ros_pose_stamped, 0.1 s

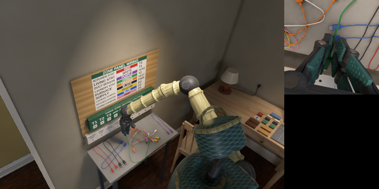R 725 186 148, 5 2 -100, -34 94 0, 12. Camera -235 454 1332, 72 -29 -63, -34 -94 5
pose: {position: {x: 0.7248, y: 0.1863, z: 0.1479}, orientation: {x: -0.170, y: 0.985, z: 0.007, w: 0.028}}
gripper: {position: 0.0116}

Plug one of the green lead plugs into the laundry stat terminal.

pose: {position: {x: 0.7499, y: 0.1966, z: 0.1346}, orientation: {x: -0.170, y: 0.985, z: 0.007, w: 0.035}}
gripper: {position: 0.0004}
